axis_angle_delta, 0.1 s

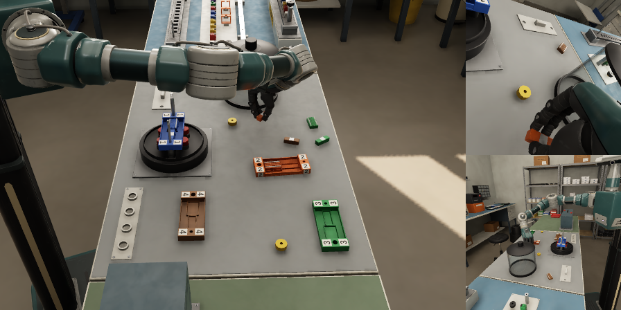R 576 -104 60, 0 1 -100, -35 94 0, 9, tips 15 31 124, 24 54 125, 6 56 125, -10 42 56, -22 42 51. Base. Camera 106 -1089 832, 28 71 -65, 93 -37 0

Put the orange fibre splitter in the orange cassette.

position: 0.1 -2.1 0.0; rotation: -0.02 0.00 1.00 18.0; gripper: 0.0; thumb: 0.2 1.8 -0.6; index: -0.2 -1.0 -0.4; middle: 0.0 -0.8 -0.4; ring: 0.0 0.0 0.1; little: 0.0 0.0 0.0
base: 0.0 0.0 0.0
